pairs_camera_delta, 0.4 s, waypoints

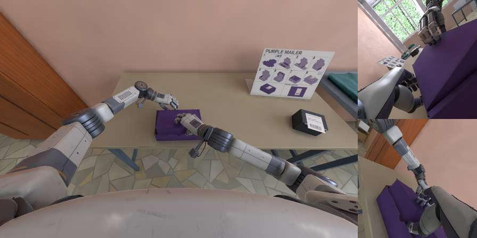R 13 42 599, -32 23 92, -58 -81 0, 51, tips 16 13 124, 21 80 125, 4 78 125, -13 73 121, -27 75 109. L -40 -53 743, 42 58 70, -90 14 42, 20, tips 14 -29 124, 21 -65 126, 4 -64 125, -12 -65 121, -28 -67 109. Base. Head 0 54. Camera 1402, 0 -58 -81

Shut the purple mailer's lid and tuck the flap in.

R: position x=+1 y=+18 z=+0 rotation rx=-4.8 ry=+3.7 rz=-2.6 grip=+3 thumb thumb_x=-1 thumb_y=-1 thumb_z=+0 index index_x=+0 index_y=+2 index_z=+0 middle middle_x=+0 middle_y=+3 middle_z=+0 ring ring_x=+0 ring_y=+9 ring_z=+0 little little_x=+0 little_y=+8 little_z=+0 | L: position x=+1 y=+1 z=+0 rotation rx=+0.1 ry=+0.2 rz=+0.2 grip=+1 thumb thumb_x=+1 thumb_y=+1 thumb_z=+1 index index_x=+1 index_y=+0 index_z=+0 middle middle_x=+0 middle_y=+0 middle_z=+0 ring ring_x=+0 ring_y=+1 ring_z=+0 little little_x=+0 little_y=+0 little_z=+0 | base forward=+0 left=+0 turn_left=+0.0 | head pan=-0.1 tilt=-0.1
